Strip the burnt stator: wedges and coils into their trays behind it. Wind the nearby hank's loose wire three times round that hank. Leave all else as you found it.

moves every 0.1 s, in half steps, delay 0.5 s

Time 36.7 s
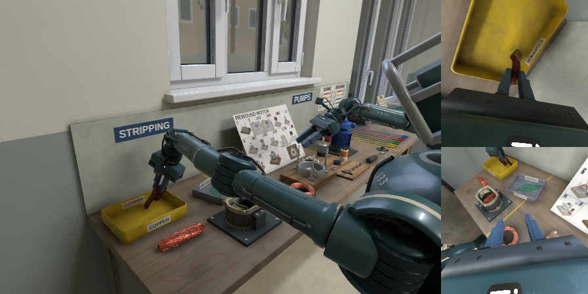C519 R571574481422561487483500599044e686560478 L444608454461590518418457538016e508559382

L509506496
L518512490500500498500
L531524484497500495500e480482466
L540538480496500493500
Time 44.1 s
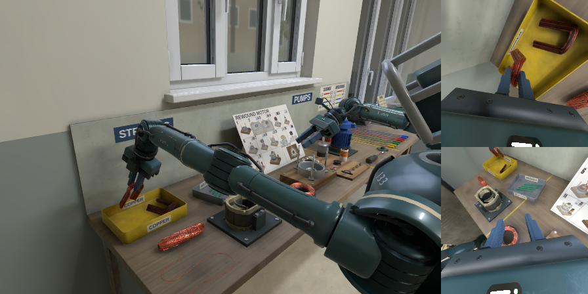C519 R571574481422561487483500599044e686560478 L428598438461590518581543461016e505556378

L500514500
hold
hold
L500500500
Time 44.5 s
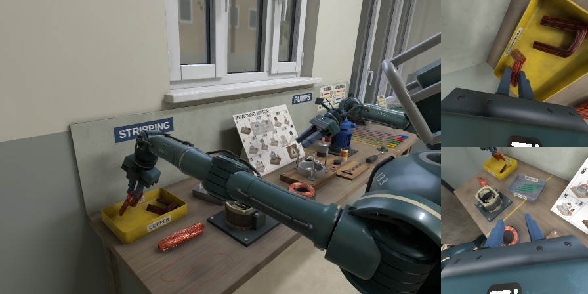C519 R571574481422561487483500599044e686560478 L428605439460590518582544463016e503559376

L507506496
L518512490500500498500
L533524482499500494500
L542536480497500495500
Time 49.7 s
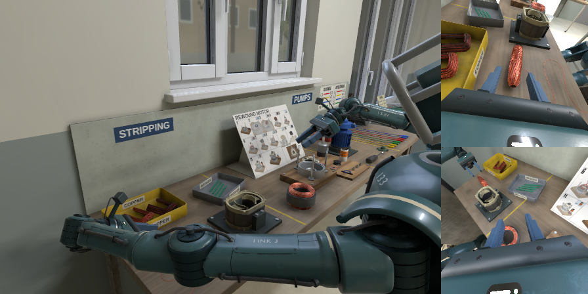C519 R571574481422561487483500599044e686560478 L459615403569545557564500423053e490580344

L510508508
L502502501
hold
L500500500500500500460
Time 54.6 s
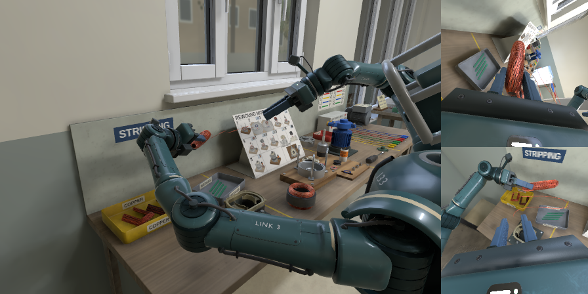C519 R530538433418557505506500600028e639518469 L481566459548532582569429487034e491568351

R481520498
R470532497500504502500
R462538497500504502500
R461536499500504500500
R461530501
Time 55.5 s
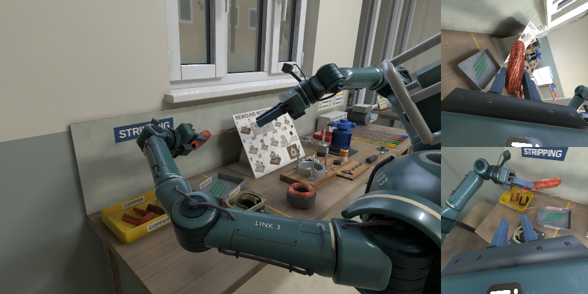C519 R525544433418556507509500600028e634518468 L481566459548532582569429487034e491568351

R500500500500500500472
hold
hold
hold
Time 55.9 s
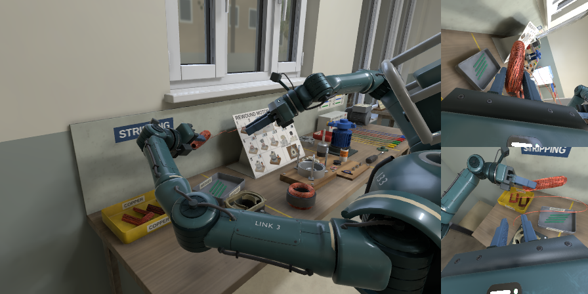C519 R518549433418557508510500600028e628519467 L480566459548532582569429487034e491568351

hold
hold
hold
hold
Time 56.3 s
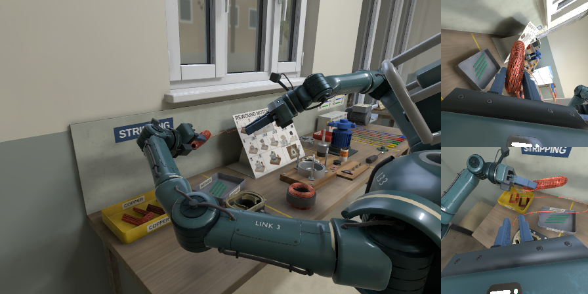C519 R518549433418557508510500600014e628519467 L481566459548532582569429487034e491568351

R511488504500496502500 L498490500502500501500
R528476506499492502500 L494478499503498503500
R554458510497484505500 L489458498506498509500
R579446514495476505500e587526539 L485440497509498512500
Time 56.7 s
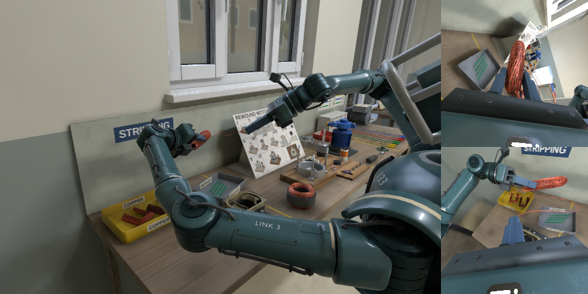C519 R518549433418557508510500600000e628519467 L481566459548532582569429487034e491568351

R605442518493468506500 L483420496511498514500
R623448518493464506500 L483404496514496515500
R632468520495462505500 L482394492516496517500
R634488520495460505500 L485388487520498516500e511444510
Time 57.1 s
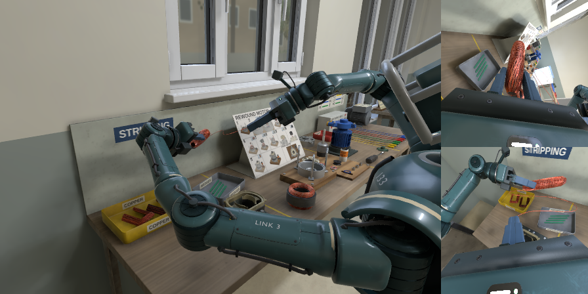C519 R521547434417556506507501600000e631520469 L480564459547532582570430487034e491567351

R629512523497460503500 L488378482522500515500
R621532527496462501500 L493372479524500515500
R607552536498462500500e590580489 L502368473528502514500
R591570546500464500500e580570481 L507368468530504513500
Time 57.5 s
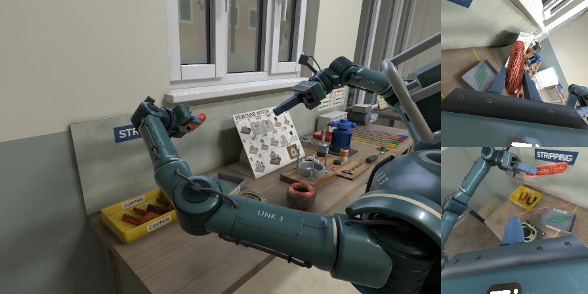C519 R541535437416552485486505599000e652529478 L476549458542531585577439484034e492560353

R565586559500466500500e554558483 L515368459531506511500
R539594571501468498500e529542491 L524376455533508511500
R508594586503474497500e495524505 L532392451535512510500
R479588595506478499500e464514521 L538408446537518510500
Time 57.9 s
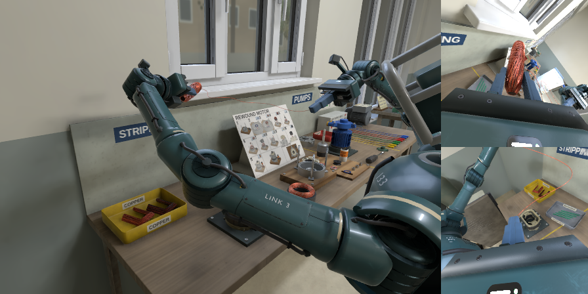C519 R568536442421548461459507591000e674549481 L474524454539523589584451476034e495548356

R450576602506484499500e432508535 L548432443537524510500
R428560603508490500500e410500538 L556456441535528510500e480536486
R415538602509500502500e403496533 L563480438533534511500e479552497
R409514602509510504500e403492525 L572496431529538512500e479556505
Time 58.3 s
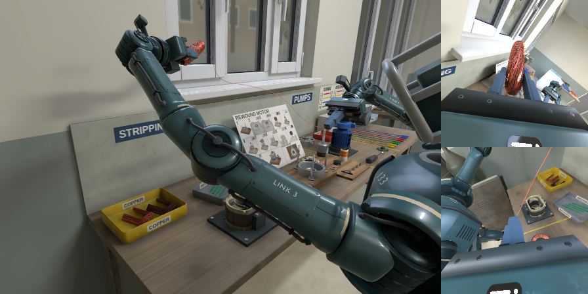C519 R583553455433548443438506578000e687561478 L477496446542506591587467463034e499538356

R408494596506522507500e418490517 L584510420522544513500e481552507
R410480587505532511500e434490509 L592526412512548518500e488554509
R412462579502538516500e450492504 L594548410503548522500e488554503
R413446574497540521500e451490503 L592570412496548528500
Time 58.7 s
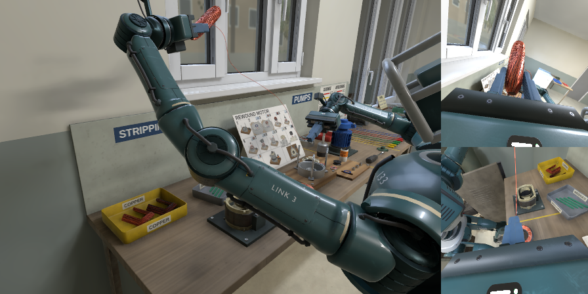C519 R574569476440550437429504570000e674563484 L487481434556487582581486443034e497539352

R417428567492538527500 L585592416491544533500
R426412559489534531500 L575610427486540538500
R439396547484530535500 L562626440481534541500
R451386536480524538500 L549636454476526545500
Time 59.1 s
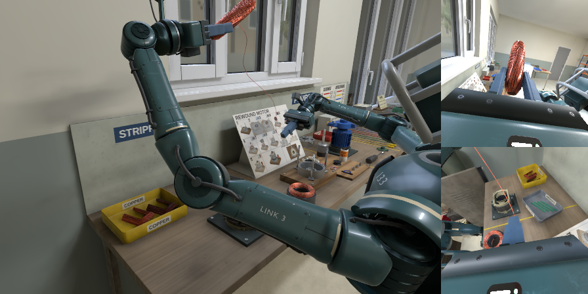C519 R555570496431549447438498579000e656562488 L504483418580483558559505420034e493551353

R466380520479516540500 L530644472475516549500e492532465
R479376507479506540500 L514650489475508549500e490526465
R496374491478494538500 L495650505473498550500
R509378475482484535500 L480644521474490547500e495512470
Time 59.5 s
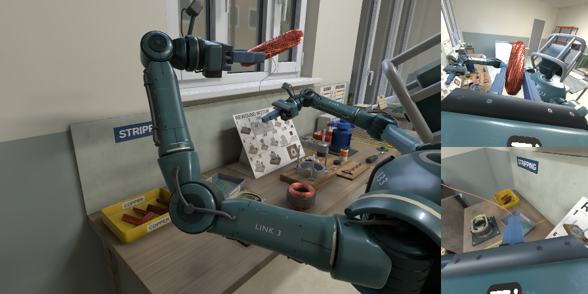C519 R538556510412532465461494592000e646560489 L523501401595507531530512405034e491561351

R524386461486472528500 L464636539476480547500e494494466
R535392449490462519500 L451626555480474544500
R548404433498458509500 L436610569485466539500
R560420422504460501500 L425594582487458534500
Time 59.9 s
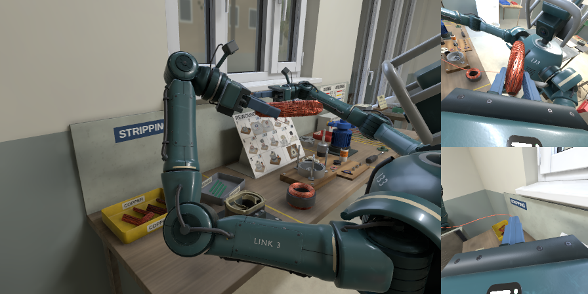C519 R530531515404501473473500596000e639559488 L530531394589544514515502401034e489568345

R570438414507466496500 L413572593495452530500e501466506
R576456406509472496500e555486507 L407550602500448525500e502462516
R582480402507480496500 L401522604507446519500e506478534
R582500402502484500500 L406502607513446511500e508484550
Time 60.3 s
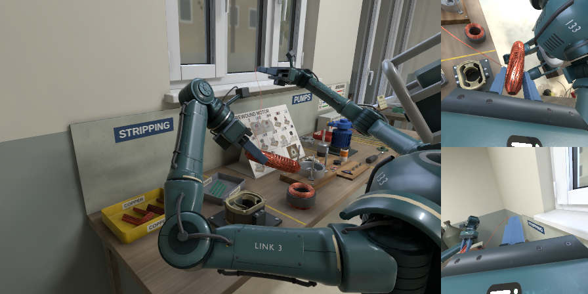C519 R534507507413479456454504589000e630554486 L523561402566574513528492404034e488570339

R580528403497480505500 L404476607519446504500e511478553
R579548401496474509500 L406450607526446498500e514478558
R572574407496468507500 L412424599533450492500
R564592415499460504500 L425402590540456486500
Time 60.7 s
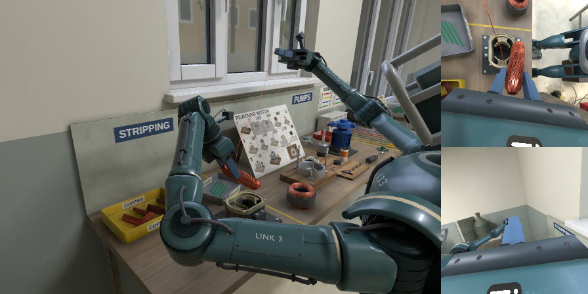C519 R548493489427483434433500574000e634547484 L505577421541587526560496420034e489566341

R550612426510456498500 L438380574546462479500
R537626440519458491500 L452364559550470476500
R521640458529470483500 L472350539553480471500
R507646476536484477500e514510499 L492344520555492471500
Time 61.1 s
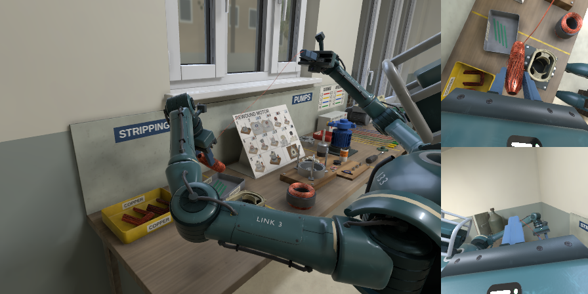C519 R565497468438481424423499564000e653557488 L485574442523584548585506448034e491563352

R485644497539498474500 L516346496555504471500e501482496
R466640514539510474500 L533352476553514471500e495490487
R446630533538522477500 L552364453549526474500
R432618551537528481500 L569380436544534479500
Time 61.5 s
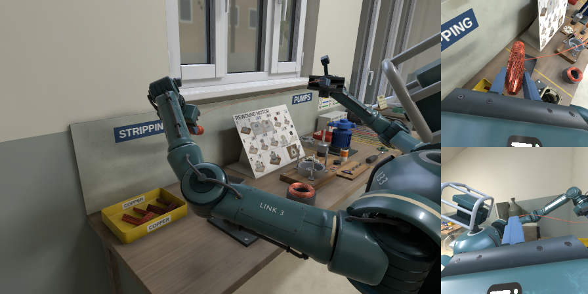C519 R576519453461486409408497539000e659569488 L472552458516563576597505475034e495556361

R415596567529536485500 L586406420538544485500
R404576580524542490500 L598430409533550490500
R396548589518546498500 L604460401524554498500
R390520592513548503500e453490503 L609486396516558506500e493532487
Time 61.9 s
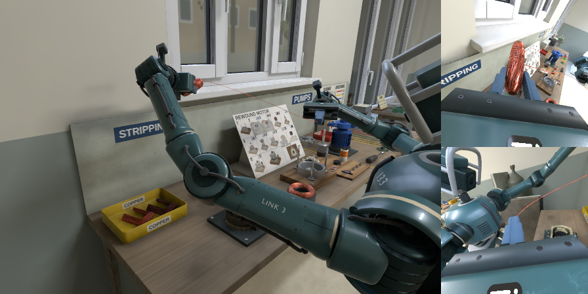C519 R574550452465517408407504537000e661571488 L474520458527525593596494473034e496552361

R392490591505546511500e451488499 L609520396508558515500e493536487
R394464591500546516500e451488501 L604548399501556520500
R402436583491542523500e448488498 L594576410492550529500
R412412572487538530500 L582598421486544534500
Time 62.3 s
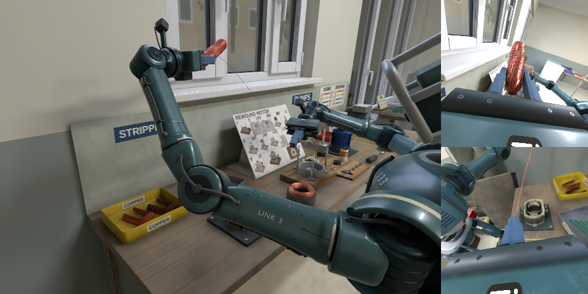C519 R557571465447540425419504559000e656571489 L491499443556495583583495444034e494557358

R427392556484532535500 L565620435479536542500e492530475
R444376540480524536500 L549636454476526545500e491524469
R466366520476514539500 L528646473472516548500e494526473
R484364502474504539500 L509650494470506548500
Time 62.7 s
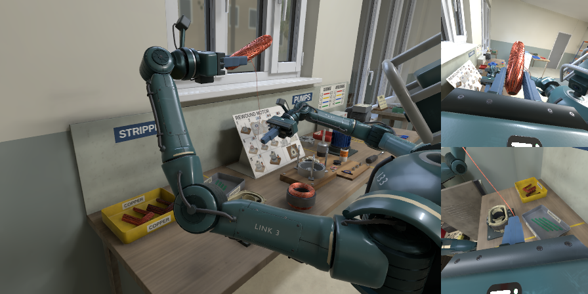C519 R534571484424539448442497582000e645570489 L514502421584497554554506416034e492565356

R506368482477488534500 L488646517470494546500e495510468
R522372462482472529500 L469638534474482545500e492490467
R536390450490466519500 L455614546481476540500e495488479
R542416445496468509500 L450590551485474530500e497482486
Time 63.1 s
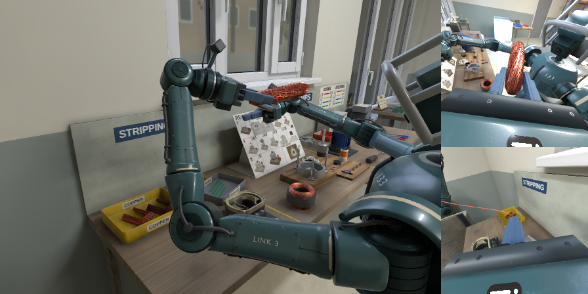C519 R518550495408515463462497593000e634567488 L528526407591529529528506404034e491571351

R539442456499476504500 L459558543491476521500e498480490
R528468469502484501500 L470534530495482514500e499490496
R513486487 L483514516e500498502
Le500500502
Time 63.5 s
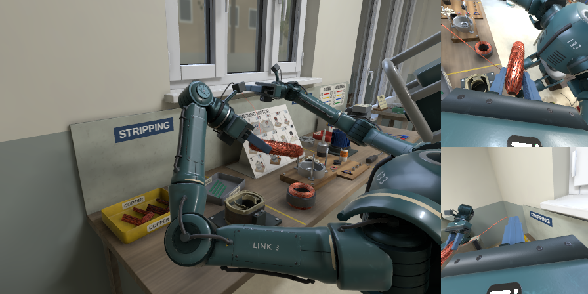C519 R519522492411486456455502589000e627564486 L527557410574564521532495405034e489574345

hold
hold
R508492492500498500500 L490506509499494502500
R522486478501494498500 L479514524497486505500
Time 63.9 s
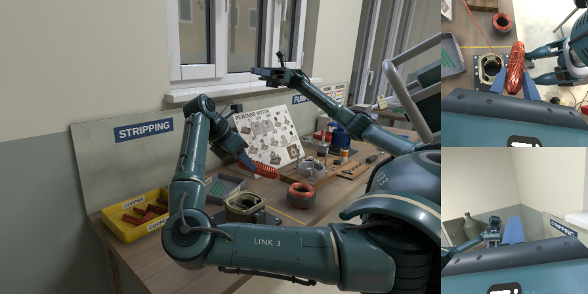C519 R526509482422482440439501579000e625559485 L518571419557577526547495412034e489571343

R541478455503488497500 L458522547498476509500
R560478432505484497500 L438524568501464512500
R578494412504484499500 L420512589506454509500
R587514399500482502500 L409492602512446505500
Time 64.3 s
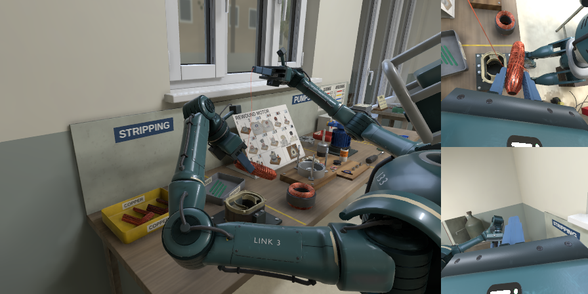C519 R526508482422483439438501579000e625559485 L518572419556578527548495413034e489571343

R585544400497476505500 L409464602520446497500
R578570403495470505500e559570507 L416436596529450491500
R566598414500464502500 L427408581537458483500
R553618430509460496500 L442384567542466478500e509470522
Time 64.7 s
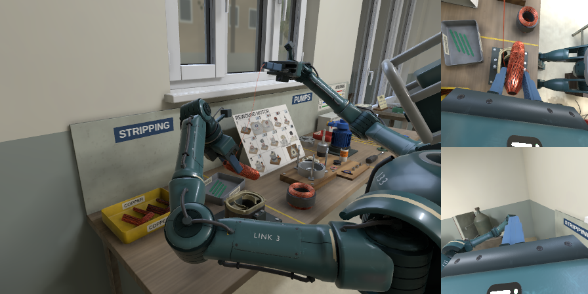C519 R536504470428486432431500573000e630558486 L507577431544582537566499424034e489570346

R534634451522466487500 L464366548547476472500
R512644472530478479500 L484356526550486468500
R489646496535494475500 L510354500550502468500
R465642519537508473500e508496500 L531360476548514470500
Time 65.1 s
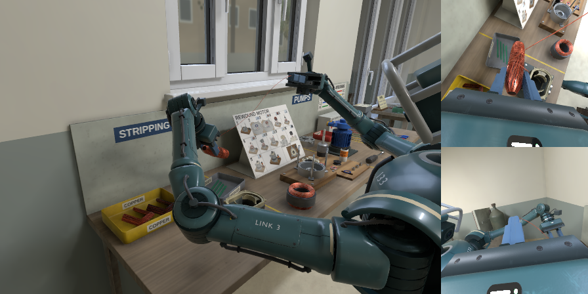C519 R553515450441483421420499560000e643569489 L489568451528573562588505453034e492567354

R444626542533522476500e500486502 L556378452545528473500
R426606563530532480500 L574398431540540478500
R408578579524540488500 L591430415530548487500
R396546590516544496500 L603458404521554495500e494524491
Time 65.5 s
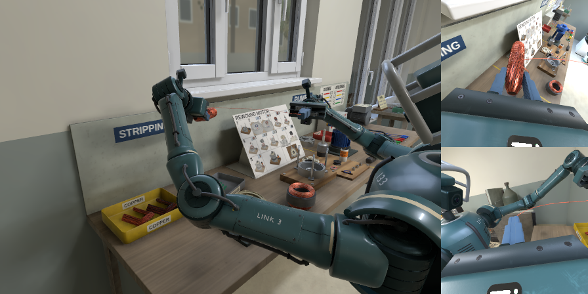C519 R558544442457502410410500543000e647579488 L483541459530543585594499467034e493562358

R393508593507546504500 L605500399510558506500e495524487
R394472591499546513500 L604538399500558516500
R406436580491542521500 L592576410490550527500
R419410566484536528500 L575604427482542535500
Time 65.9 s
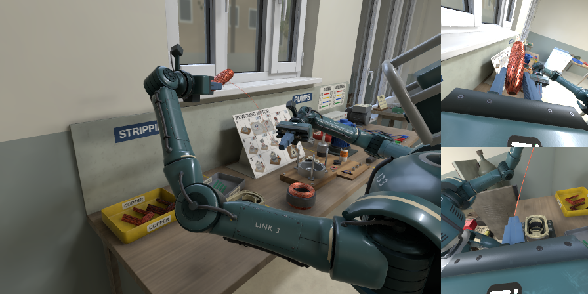C519 R545569452445530422419503558000e647578489 L496517448555509583584496445034e493565357

R441384545479526534500 L554628450475530541500
R464370521476514537500 L530642472469518544500
R490368494475498535500 L504644499467502545500
R514376472478482530500 L479636524469488542500
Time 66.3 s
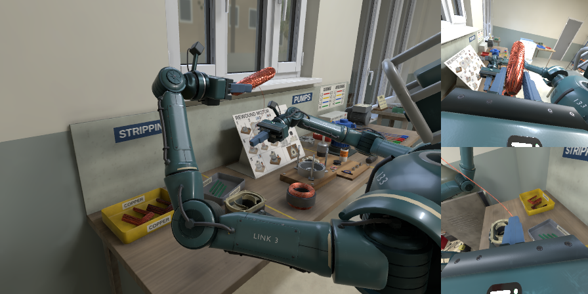C519 R523569471422529444441498581000e638576488 L518520427583511555555504417034e491571354

R537394448486470518500 L454620550476474537500
R555414429496464507500 L438598566481464531500
R570442414504468499500 L424566580489456523500
R578472405505476497500 L416534590497452515500
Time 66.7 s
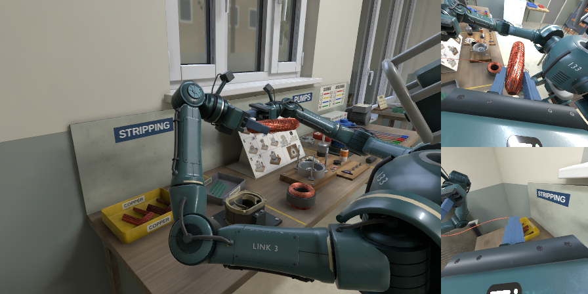C519 R512545478411501454454499589000e629575487 L527547418582546535538501408034e491577350

R579508407502480500500e557518513 L415500592507450504500
R573540411499478502500 L420470589515452494500
R562570422499472502500 L432440576523458486500
R548590435502468500500 L445416562530466480500
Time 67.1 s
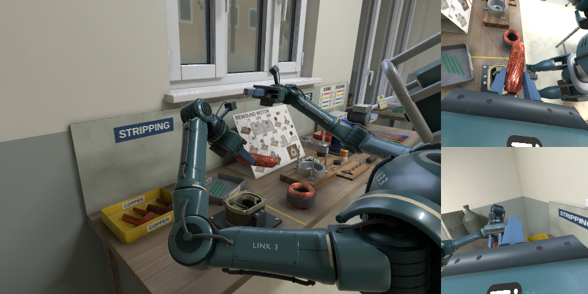C519 R521524466424488436435501576000e624572485 L517571430559571539557498418034e491578349

R529606456512474491500 L465398543535478475500
R510612475521482485500 L487392522537490473500
R489612496526496479500 L510392498537502473500
R469604518526508479500 L527402477535514475500e497502495
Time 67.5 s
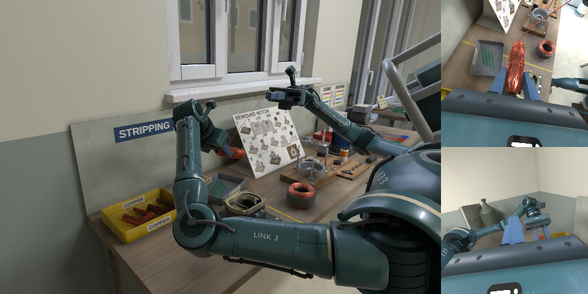C519 R536528447435489425424500565000e634574488 L500570448541568560581502442034e492575354

R453588536523518482500 L546420458530524479500e496510493
R440570549518526488500e492486502 L557438445523530484500
R431544557511530493500e486482501 L565464437517536492500
R430518560506530499500e479486499 L570488432510540498500
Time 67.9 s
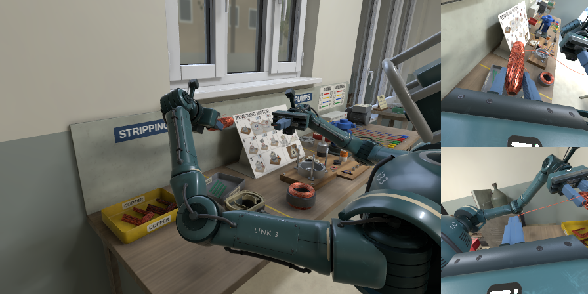C519 R541550439447502415415500553000e636584487 L495549455542543579588500453034e493572358

R431494557501530504500 L568518432501538506500
R437472554496528509500 L561540438495534512500
R446452542489524515500 L552560449488530519500
R458438531486518518500 L538576462483522523500
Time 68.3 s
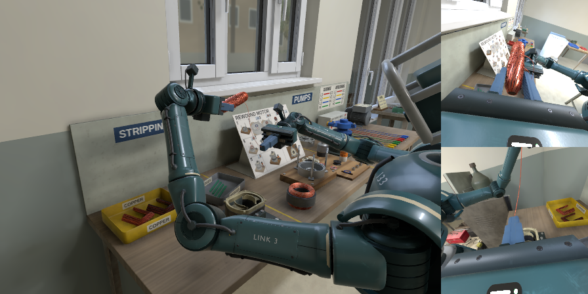C519 R530567448437520425424501565000e636583487 L505533446561521576578499438034e492575356

R473428515484512520500 L522584480479512524500
R488426501484504520500 L507586494479504525500
R505430485486492518500 L490582509481496523500
R516438472489484513500 L478574522484488520500
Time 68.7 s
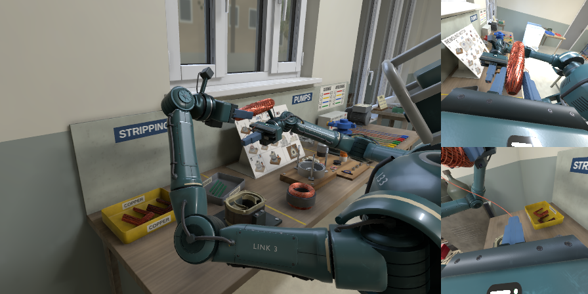C519 R516565459422516439438499579000e630581486 L518538433577526558559502419034e492579354

R526452461496480507500 L467560535488482517500
R534464455500480502500 L461544542491478513500
R539482450504484499500 L458524547496474507500
R541498449503488497500 L456510548499474502500
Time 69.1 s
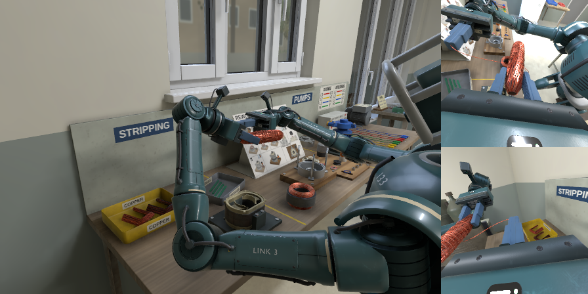C519 R511550461418498443443500582000e626581485 L522556430574548547553500415034e492582351

R538516452500490500500 L457492545503476497500
R531532458499490502500 L462478540508478492500
R525544465500486500500 L470466530512482489500
R516550474501486498500 L480456521516486488500
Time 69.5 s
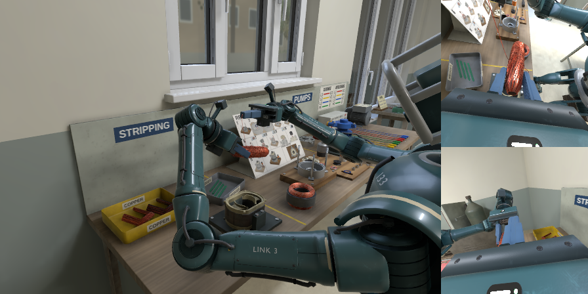C519 R517541453427494432432500573000e623580484 L514568437561560552565500424034e492582351

R505554485507490494500 L492452510517492486500
R496554493510496491500 L500454500517500486500
R486550503510500491500 L508460492515506486500
R480544513508506492500e500492502 L517464486512508489500
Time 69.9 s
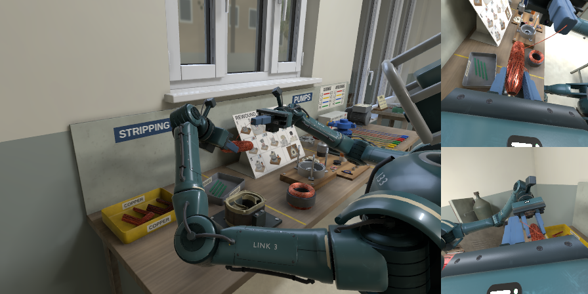C519 R524546443432495427427500568000e628583485 L506566446553556563577500436034e492581353

R476534518506510492500 L522474478508512492500
R476522520505512495500 L523486474507514494500
R474512519504512499500 L523498474503514497500
R474504519500510502500 L523506474500514500500
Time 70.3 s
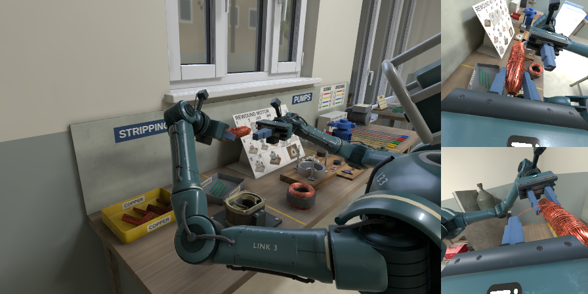C519 R525557440436502423423500564000e629587484 L504557447555544571579500438034e492581354

R479498515499508502500 L518508479499512502500
R484494512499508502500 L513512485499508502500
R489492507 L508510492
R494496501498502500500 L505506495500504500500
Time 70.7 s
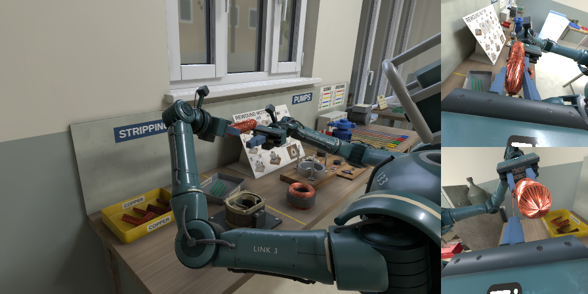C519 R520563444431508428428500569000e628586485 L509553443563537568573500432034e492582354

R498498500
hold
hold
hold
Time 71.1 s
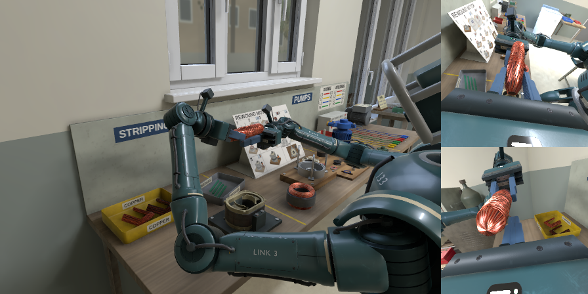C519 R516563447427506432432499573000e627586484 L512555439567539563568500427034e492584352

R500500500500500500516
hold
hold
hold
R500500502500500500538
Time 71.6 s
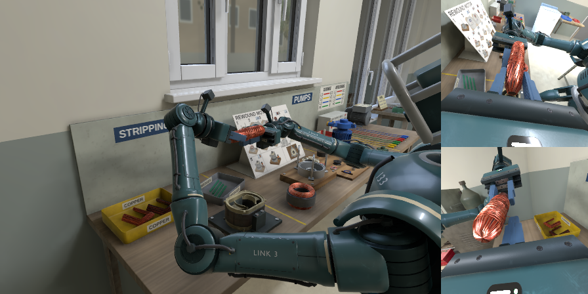C519 R515562447427505432432500573000e626586484 L513556439568539562567500426034e492584352

R502508510
R509514519
R524514533
R543508550 L500500498
